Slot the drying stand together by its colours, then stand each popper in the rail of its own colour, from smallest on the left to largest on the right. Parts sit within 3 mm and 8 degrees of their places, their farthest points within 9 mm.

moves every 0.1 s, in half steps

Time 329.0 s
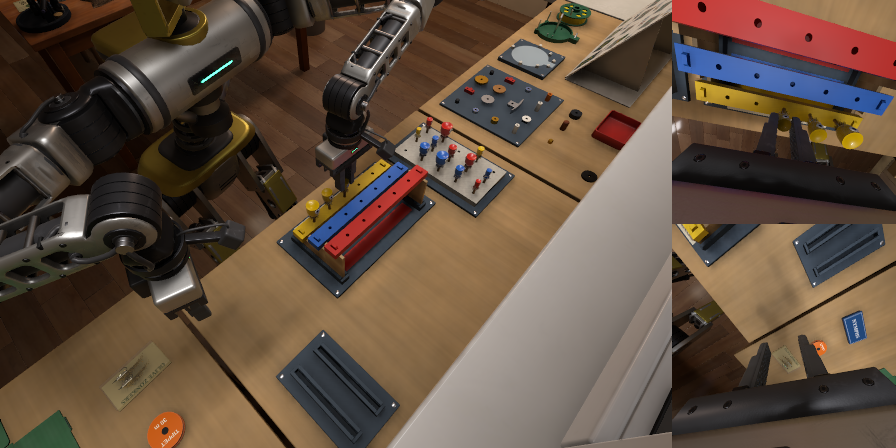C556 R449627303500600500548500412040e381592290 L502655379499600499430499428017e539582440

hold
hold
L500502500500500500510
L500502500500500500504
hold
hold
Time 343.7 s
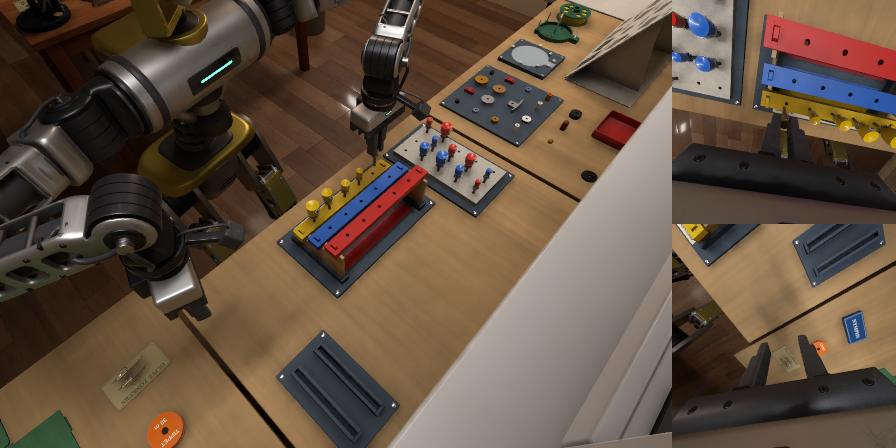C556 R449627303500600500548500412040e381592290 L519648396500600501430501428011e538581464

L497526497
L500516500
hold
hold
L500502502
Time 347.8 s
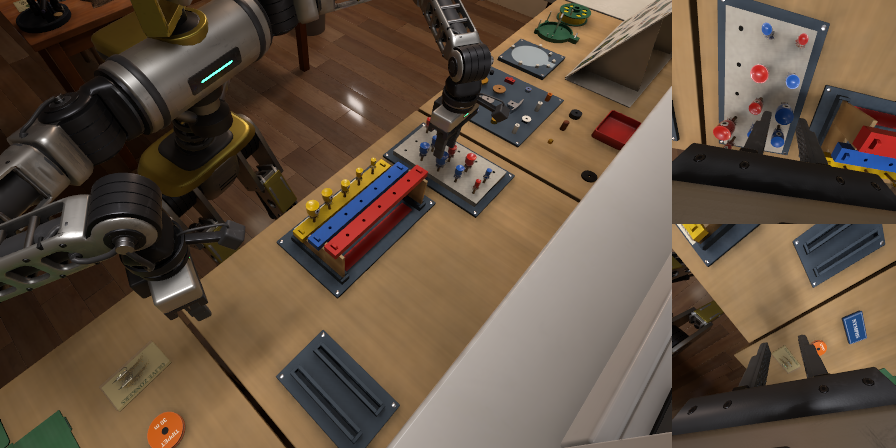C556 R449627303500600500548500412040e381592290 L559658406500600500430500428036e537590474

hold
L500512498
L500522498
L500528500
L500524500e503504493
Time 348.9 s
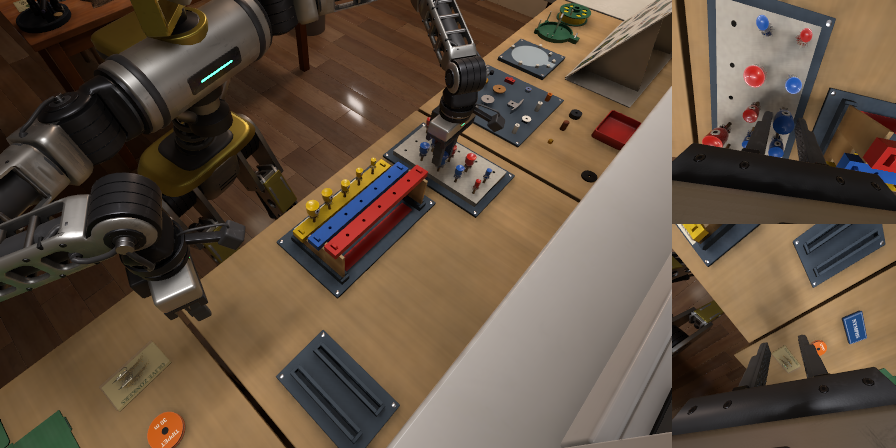C556 R449627303500600500548500412040e381592290 L559664406500600500430500428026e538591473

hold
hold
L500500500500500500492
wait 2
L500480500
L498454500
L495426495
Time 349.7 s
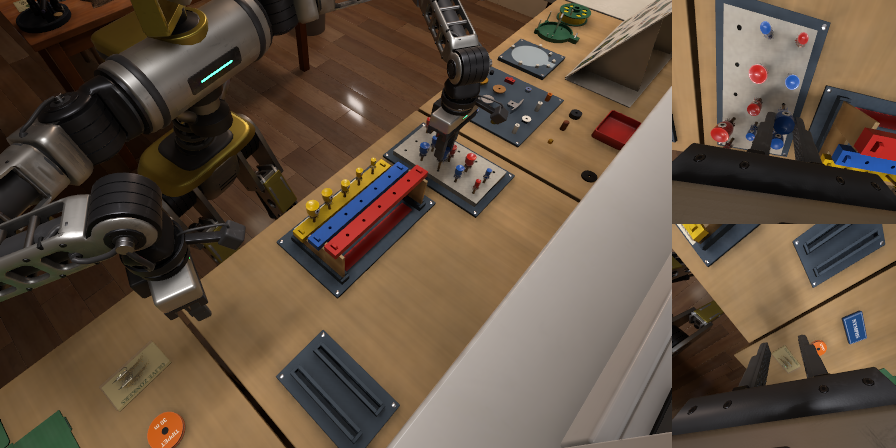C556 R449627303500600500548500412040e381592290 L559657406500600500430500428026e538590474

L487408488
L470408476e497460486
L451420462
L435438447
L425456438
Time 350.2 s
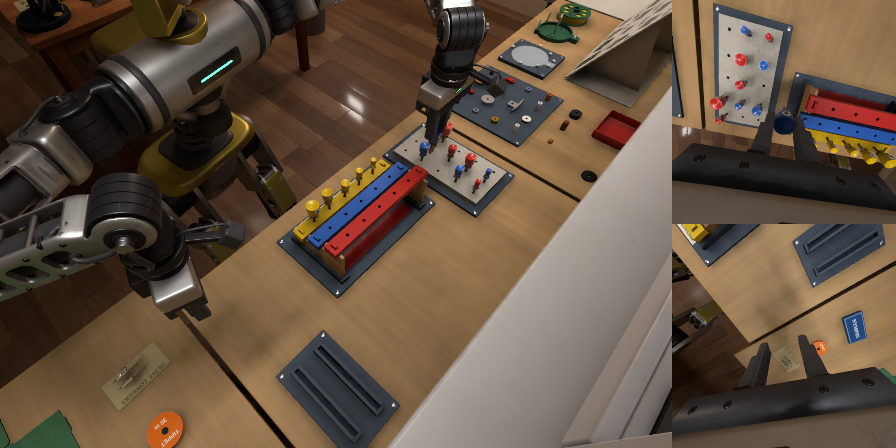C556 R449627303500600500548500412040e381592290 L549637397501600500430500428026e537580469

L419472436
L418482434e500472434
L418492432e496472427
L416498432
L416502432
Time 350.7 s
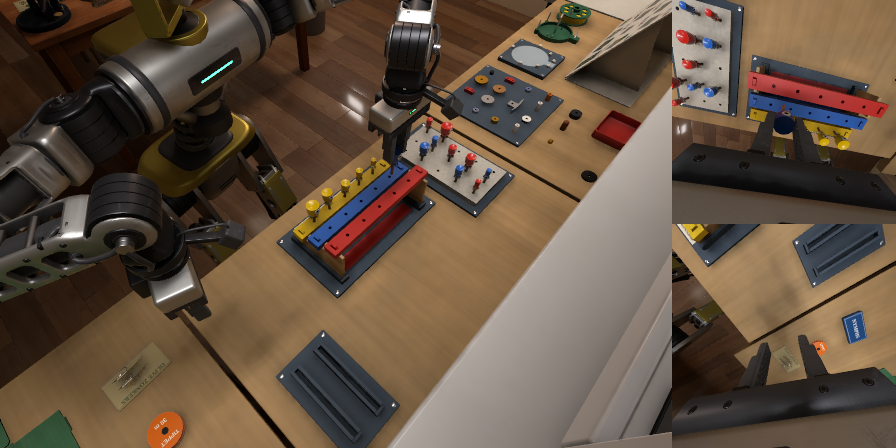C556 R449627303500600500548500412040e381592290 L524632377501600500430500428026e537573450

L418504434
L420506435e482488418
L421508437e476488417
L421510439e472494418
L428516442e469500423
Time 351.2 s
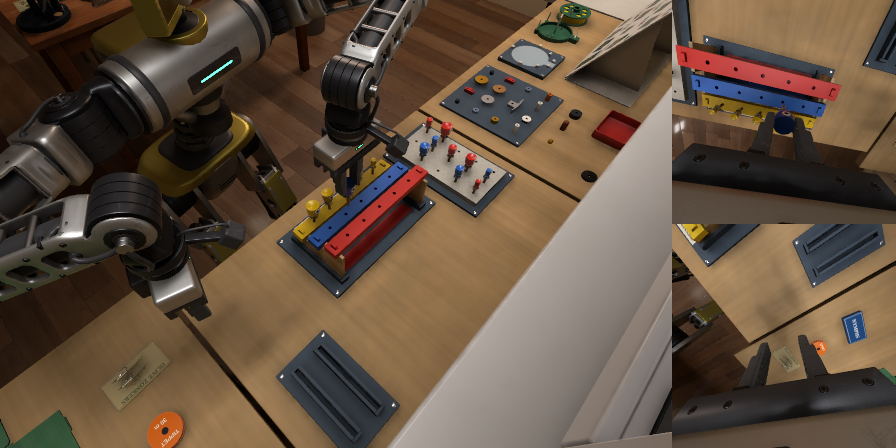C556 R449627303500600500548500412040e381592290 L502635359500600500430500428026e532571427

L445524455
L465530471
L485532487
L495530497
L500518500
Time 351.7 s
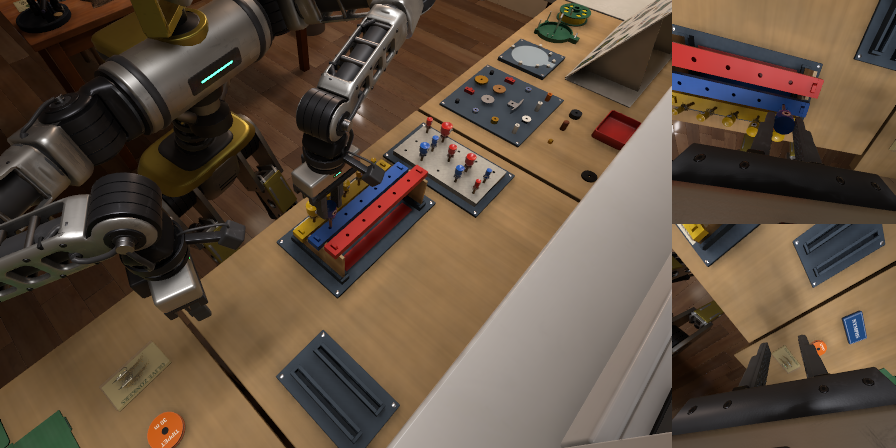C556 R449627303500600500548500412040e381592290 L495642354500600500430500428026e528574417

hold
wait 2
L500500502
L498504502500500502500
L498506502498500502500
L500508500
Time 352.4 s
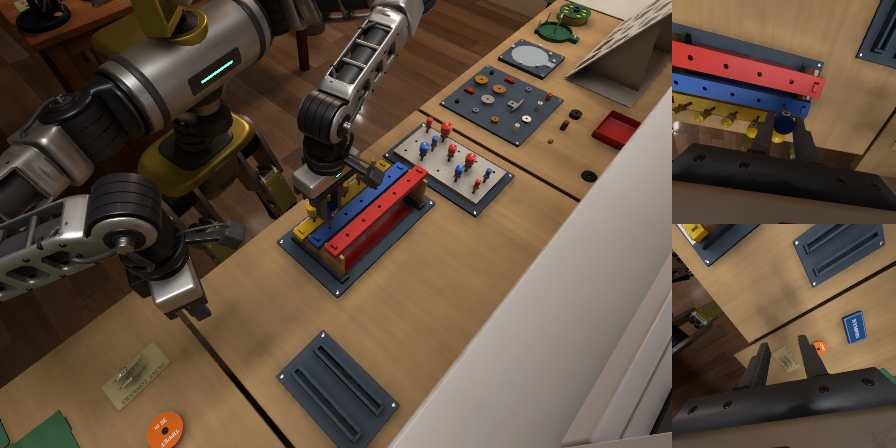C556 R449627303500600500548500412040e381592290 L495643354499600499430499428026e529575417

L500510500
L500512500
L500512500
L500510500
L500508500
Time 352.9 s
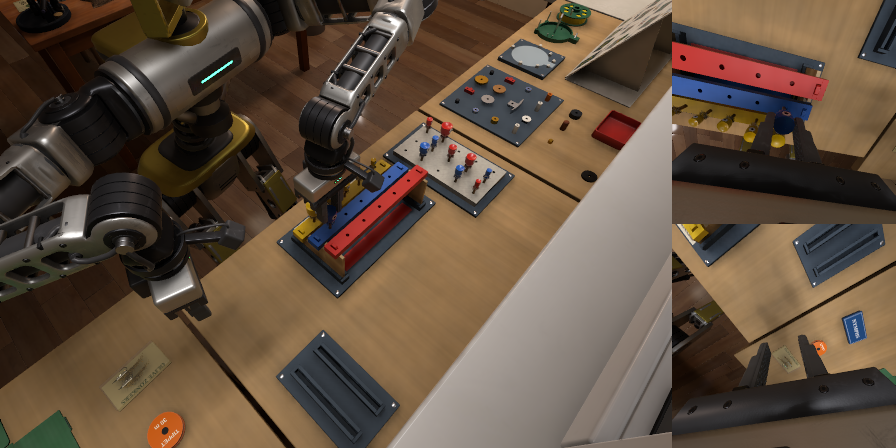C556 R449627303500600500548500412040e381592290 L495646354499600499430499428026e529576417

hold
hold
L500502500500500500510
L500502500500500500504
hold
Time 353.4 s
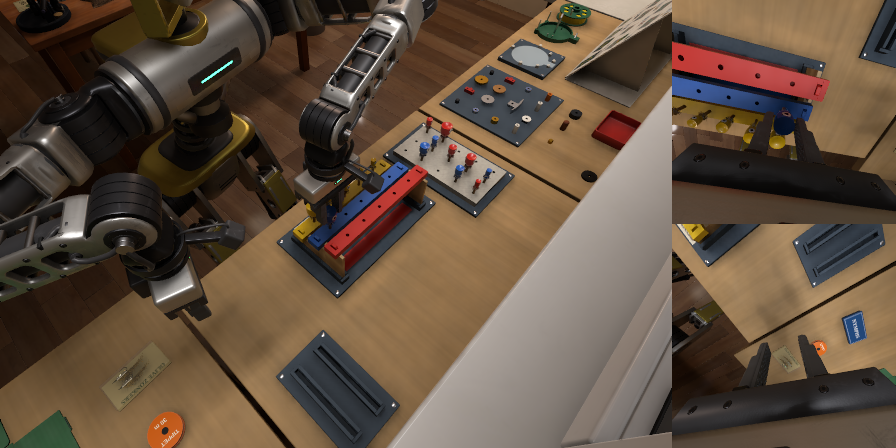C556 R449627303500600500548500412040e381592290 L495647354499600499430499428030e529577417

hold
hold
hold
L500478500500500500506
L502460502
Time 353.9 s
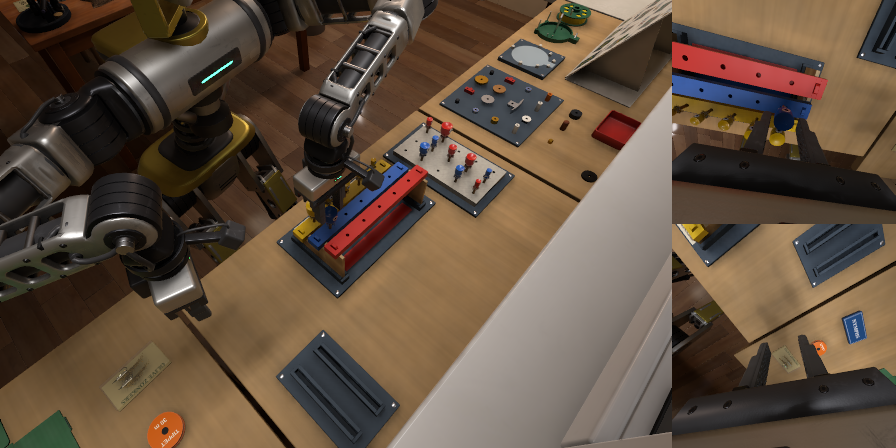C556 R449627303500600500548500412040e381592290 L495645354499600499430499428036e529576417

L513460514
L527470531500500500496e512480538
L548486553e524488562
L566502570e532502583
L572512578502500500500
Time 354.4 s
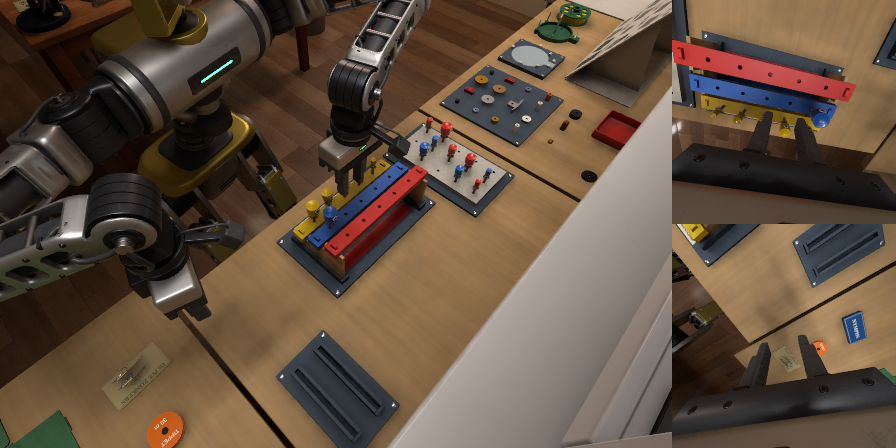C556 R449627303500600500548500412040e381592290 L505639365499600499430498428032e534573431

L573516580
L572518578
L572520576
L572522576e503518589
L570522577e497516589
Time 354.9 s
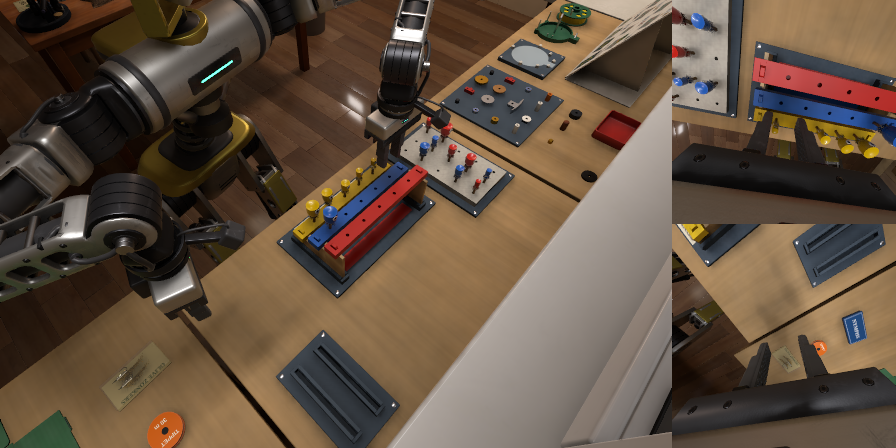C556 R449627303500600500548500412040e381592290 L527645389499600499430499428032e539579457

L569520575
L569524575
L567526573
L564524568502500498500
L558526561
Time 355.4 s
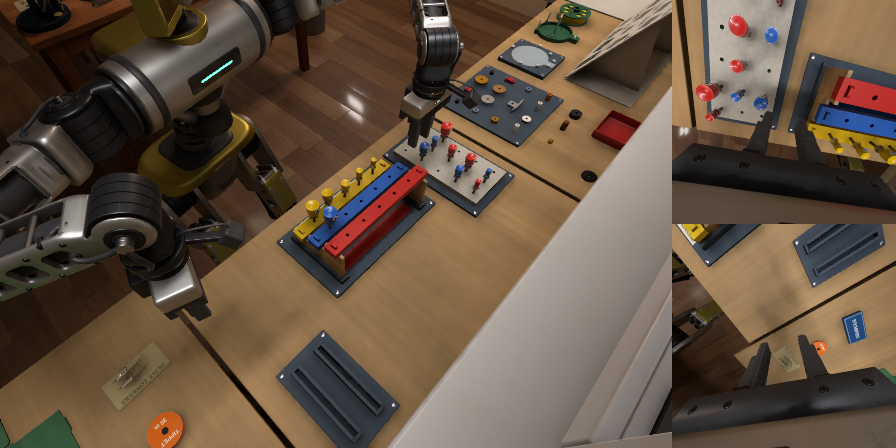C556 R449627303500600500548500412040e381592290 L545651409500600500430500429032e535586479

L548530553e486514538
L529534531
L510532508
L500520500
L500506500
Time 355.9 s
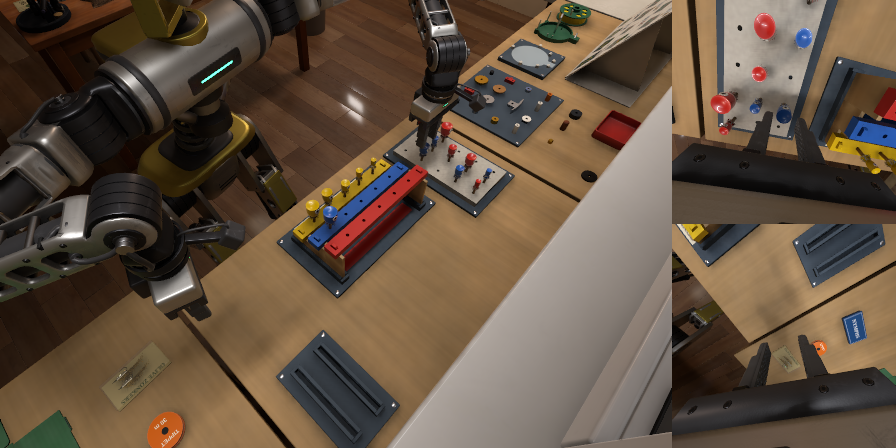C556 R449627303500600500548500412040e381592290 L550659415500600500430500429032e534589484

L500500500
L500500500
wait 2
L500512500
L500524500
L500528500
